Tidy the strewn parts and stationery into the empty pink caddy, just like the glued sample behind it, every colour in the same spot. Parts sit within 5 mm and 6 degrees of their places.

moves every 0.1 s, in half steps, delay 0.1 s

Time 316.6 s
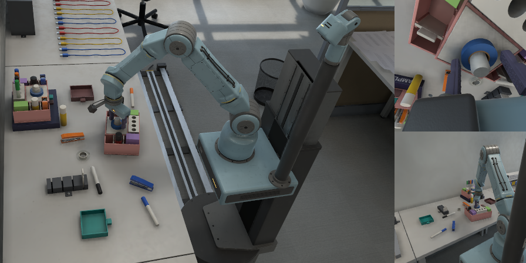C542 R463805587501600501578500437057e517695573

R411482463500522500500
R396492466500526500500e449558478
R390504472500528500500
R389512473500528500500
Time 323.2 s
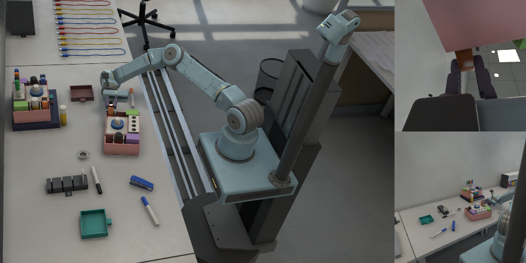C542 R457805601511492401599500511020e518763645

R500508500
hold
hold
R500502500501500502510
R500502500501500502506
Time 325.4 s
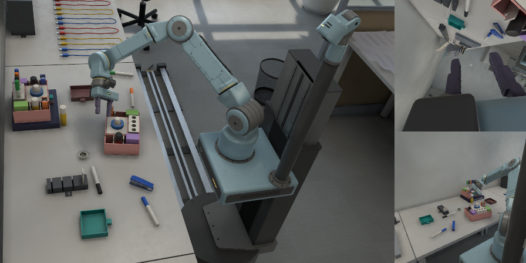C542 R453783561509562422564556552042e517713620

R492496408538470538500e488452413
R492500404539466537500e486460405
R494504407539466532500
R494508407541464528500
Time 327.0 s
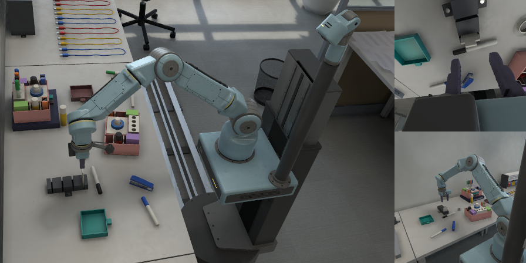C542 R448797512500600501470499595042e507710555

R501504502
R499524506
R496546509
R498554508
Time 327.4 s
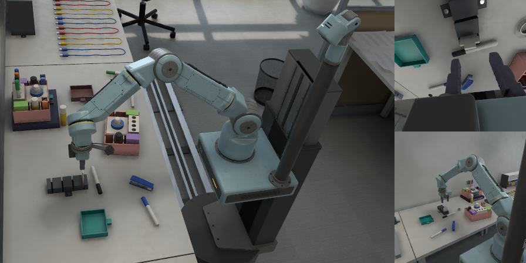C542 R447802514500600501470499595042e505712556

R499550506e483526506
R499532503
R498518504
R499506503
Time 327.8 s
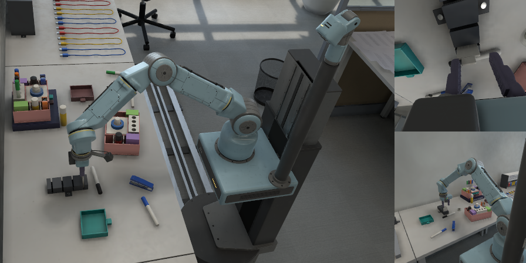C542 R447810514500600500470500595042e503716556

hold
hold
hold
R500500500500500500460
R500500500500500500460
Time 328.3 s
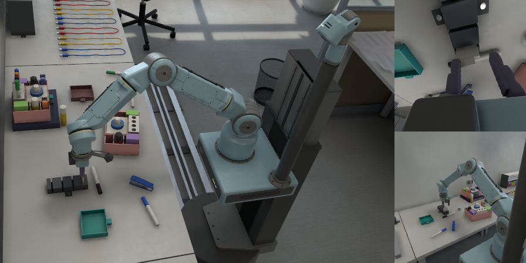C542 R447810515500600500470500595042e502716556

R500500500500500500461
hold
hold
hold
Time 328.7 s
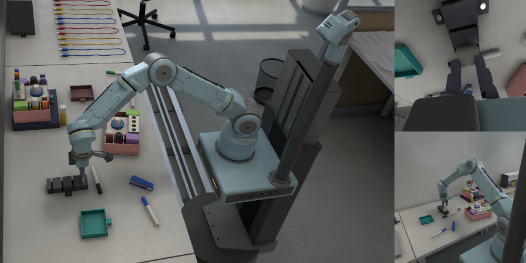C542 R447810515500600500470500595021e502716556

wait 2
R500484500
R500468500
R500456500
R502446503
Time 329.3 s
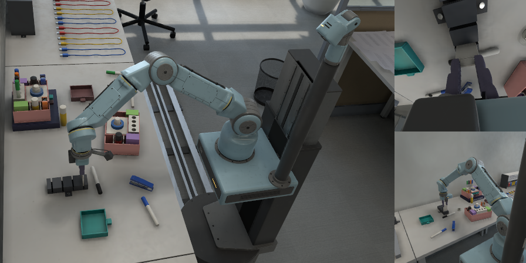C542 R447806515500600501470500595021e504713557

R507434519500502500500
R512422542500504500500
R520424574500506500500
R530432597500506500500
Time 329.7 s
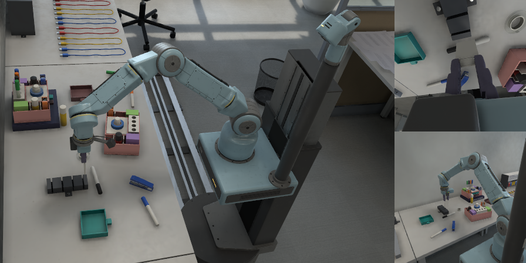C542 R449791521500600501472499596021e512702563

R535444613499506498500
R536456619499506498500e554446575
R536468622500506500500e553456570
R537476623502506499500e554460563
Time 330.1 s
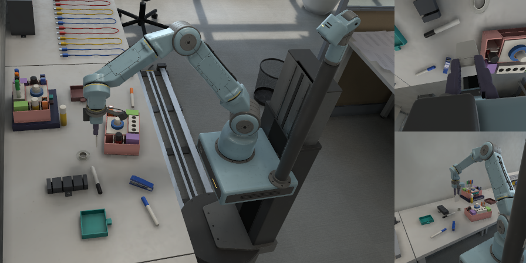C542 R457780546500600500477500597021e524690579

R536486622502506499500
R534494623500506500500
R536504626500508500500
R537516623500508500500
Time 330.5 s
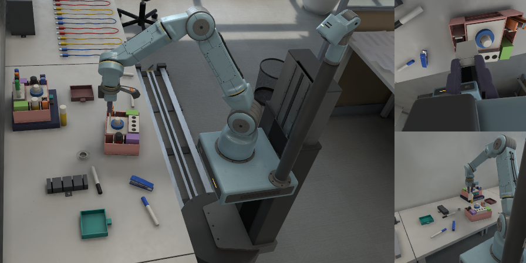C542 R465777573500600500482500598021e534684591

R535534617500506500500
R531548603500506500500
R519552568
R511548536500504500500
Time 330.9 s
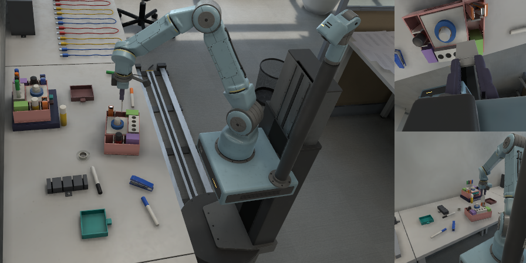C542 R472785597500600500487500599021e537685600

R503528512
hold
hold
hold
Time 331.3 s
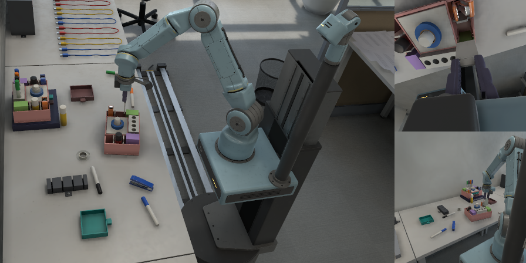C542 R473790599500600499488500599021e535686601

hold
R500514500
R500528500502500499500
R500528500e486514508
R500524500
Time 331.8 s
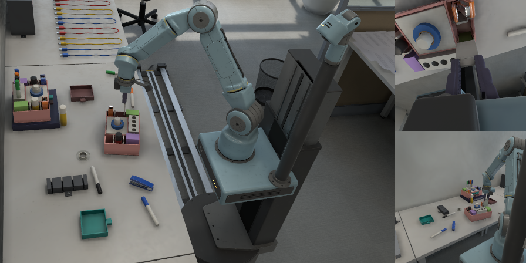C542 R473793599500600500488500599021e534687601

R500536500
R500552500
R500560500
R500556500
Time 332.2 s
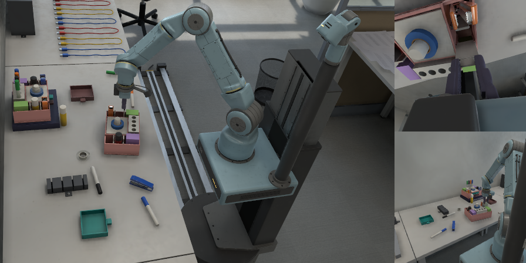C542 R473803599500600500487500599021e528693604

R500540500
R500522500
R500508500
hold
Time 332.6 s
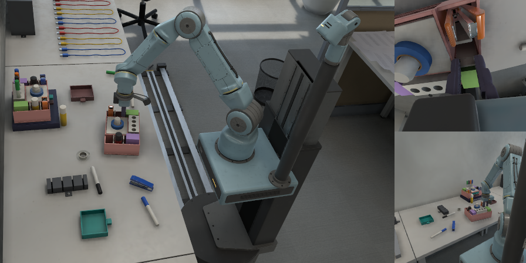C542 R473810599500600500487500599021e524696604

hold
R500502500500500500510
R500502500500500500506
hold
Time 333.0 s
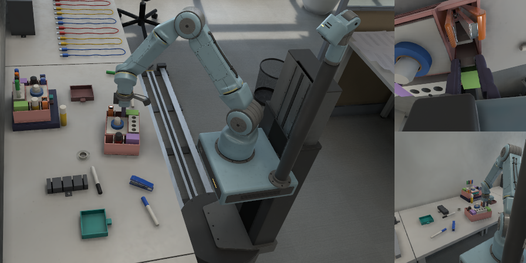C542 R473810599500600500487500599026e524696604

hold
hold
hold
R500486500500500500519
R495468496
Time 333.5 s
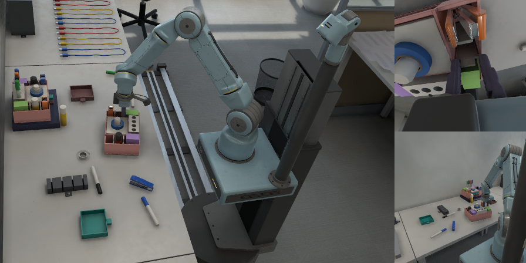C542 R473809599500600500487500599028e525695604

R476452489500492500500
R451450486500484500500
R423454482500480500500
R405460479500478500500
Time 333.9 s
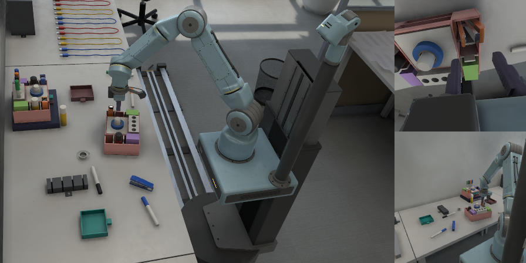C542 R463799596500600501478499598046e525695602

R397470479500478500500
R393476480500478500500
R390482479500478500500
R394490481500480500500
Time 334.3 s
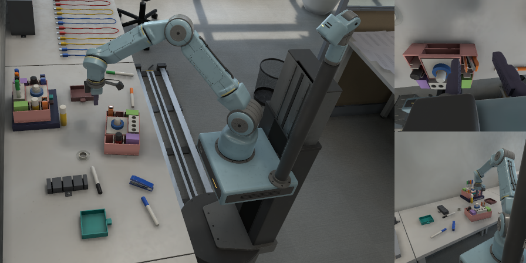C542 R442794592500600501464500593046e516702600

R406496485500482500500
R412504487500482500500
R423510489501484502500
R445518494501488502500
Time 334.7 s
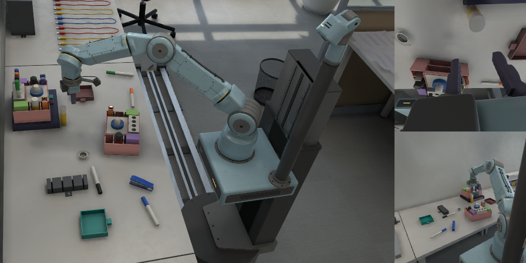C542 R420794589501600501450500586046e499724592

R468520498498490501500
R484514501
hold
hold
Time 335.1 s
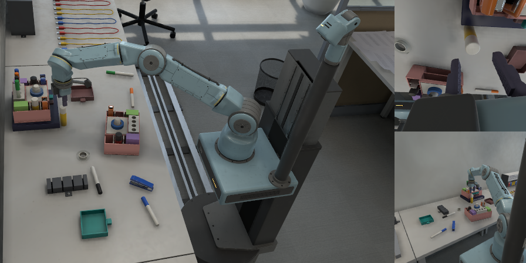C542 R416797589501600500446500584046e496731590

hold
R499524506
R496546509
R494558509
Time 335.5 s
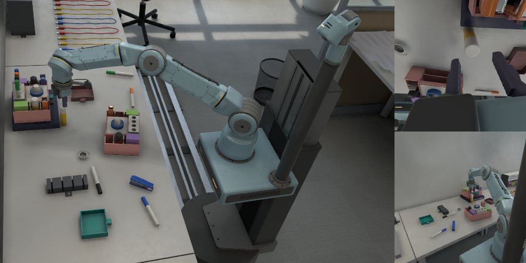C542 R416802590501600500446500584046e495733591

R496548505501500502500e492526510
R498532504e496516509
R498516504e498510504
Re498506501
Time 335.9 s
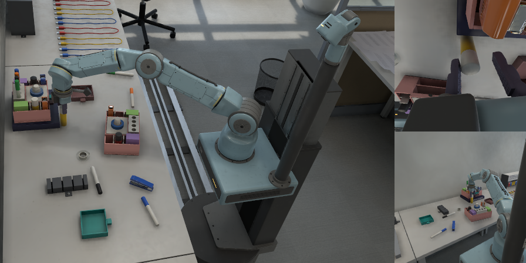C542 R415809591500600501446499584046e494738592

hold
hold
R501500502
hold
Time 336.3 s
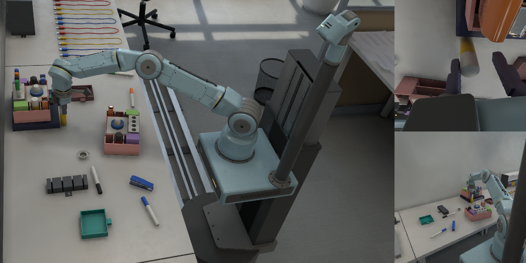C542 R415810591500600501446499584046e494738593

R500500500500500500460
R500500500500500500460
R500500500500500500460
R500500500500500500466
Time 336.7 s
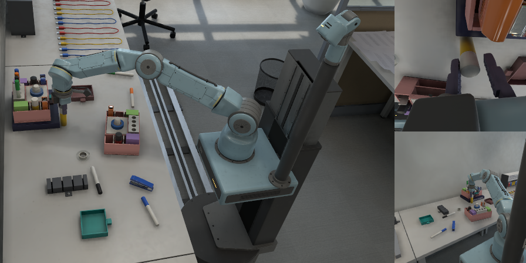C542 R415810591500600501446499584025e494738593

hold
hold
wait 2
R500486500
R503470501500504500500
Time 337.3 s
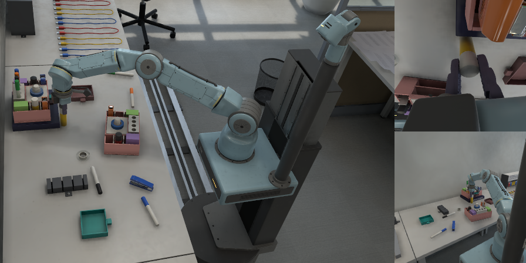C542 R415810591500600501446499584025e494737592

R522450505500518500500
R545436507500532500500
R568428512500542500500
R586432513500546500500
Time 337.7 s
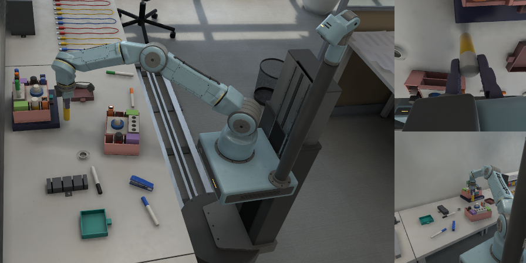C542 R420800592500600501457499590025e498727594

R597436515501548497500
R607436516501550497500e586394513
R608444515500550500500
R609448517500550500500
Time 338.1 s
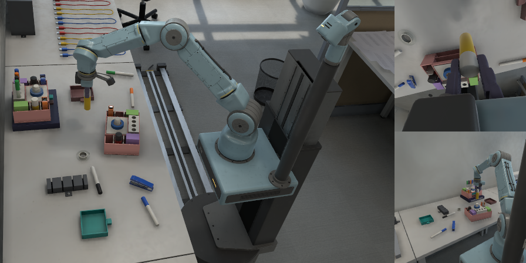C542 R443784595500600501497499600025e520697598

R604460515499550498500
R596476513499546498500
R568512512499536498500
R536544506502524499500
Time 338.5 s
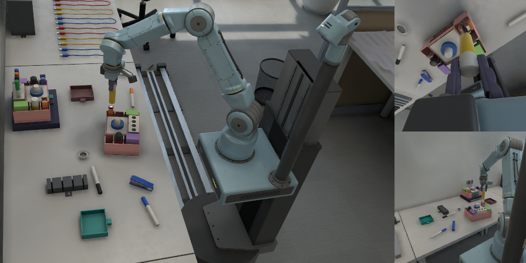C542 R463777598500600501529499596025e534685596

R512554504501512497500
R504540500
R502522499
hold
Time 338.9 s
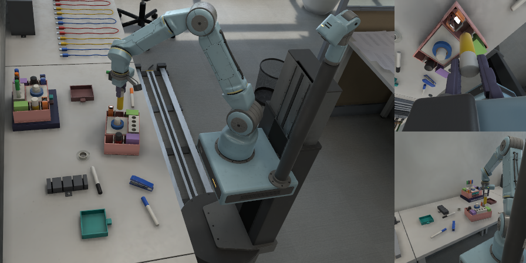C542 R468787599501600501539499592025e532686596

hold
hold
R498508501501500502500
R498520501
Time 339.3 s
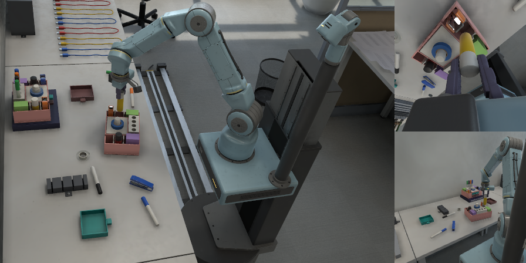C542 R468787599501600501539498592025e532687596

R498534501
R500544500
R500552500e476522515
R500554500
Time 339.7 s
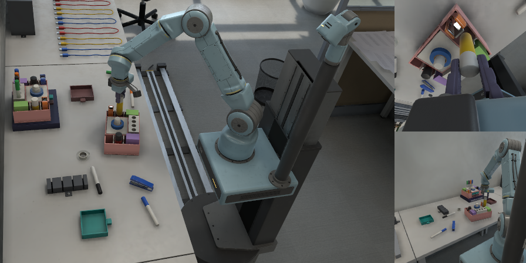C542 R468796599501600501539498592025e528690598

R500552500
R499550498
R500534500
R501520502
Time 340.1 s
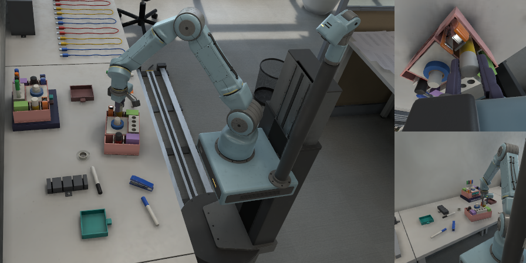C542 R468807599501600501539499592025e522695599

R500508500
hold
hold
R500502500498500501510
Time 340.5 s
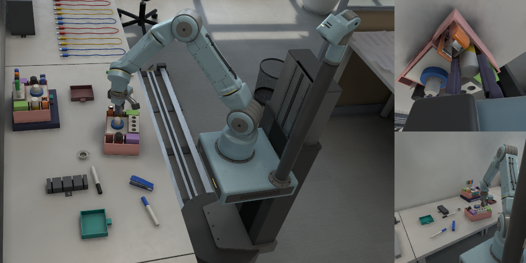C542 R468808599501600502539498592025e522696599

R500502500498500501507
hold
hold
hold
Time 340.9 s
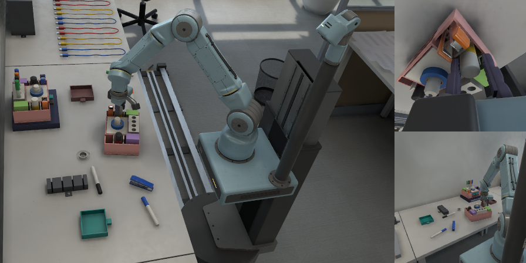C542 R468808599500600501539499592032e522696599

hold
R499488498500500500508
R499476498
R499464498
R496460500500504500500
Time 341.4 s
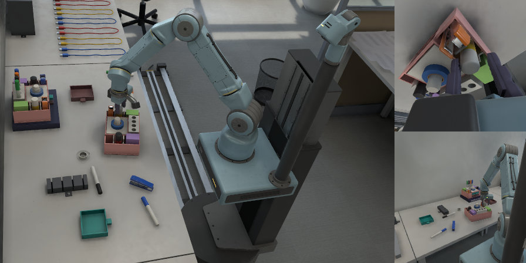C542 R467805598500600501539499592040e524694599

R475462513503516501500
R451468528504528502500
R430484543504538502500
R414500556502544503500
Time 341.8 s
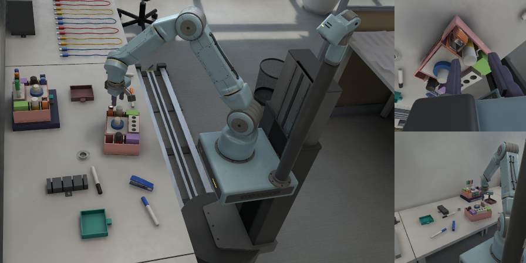C542 R460797602499600503553498585040e522695598

R408514560501544502500
R409520559504542502500
R408528560505544504500
R411534558503544505500
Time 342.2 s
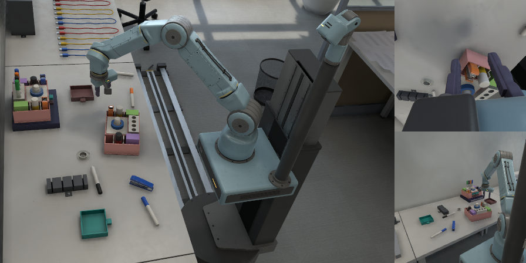C542 R440800616499600506578497563040e509711599

R423538555503540505500
R432540550503536505500
R448540537502530503500
R466538526502524503500
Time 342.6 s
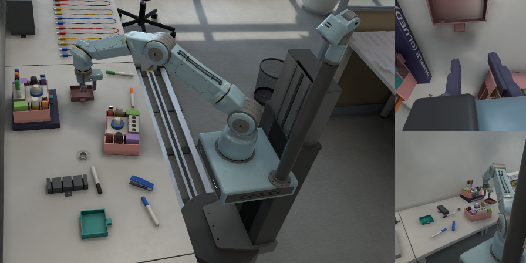C542 R424809627499600508593498537040e498732601

R485526514502514503500
R496510505501506502500
hold
R500500500
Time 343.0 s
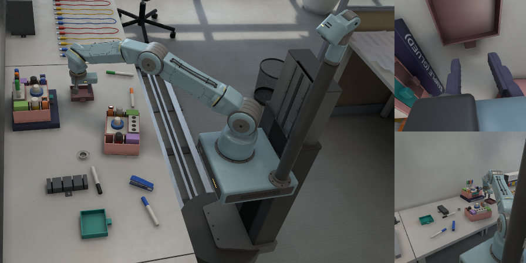C542 R421813630498600509596499528040e496737602

hold
R504516502
R508538505
R509552506
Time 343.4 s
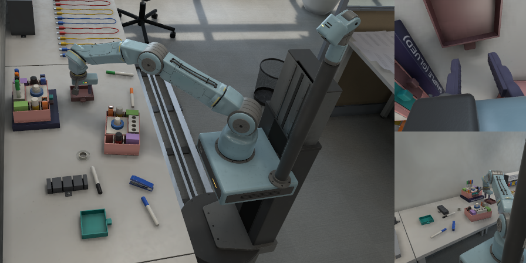C542 R422817630498600509596499528040e496738602

R506554506e496526517
R505542504e498522515
R504524502e498510504
R502508499
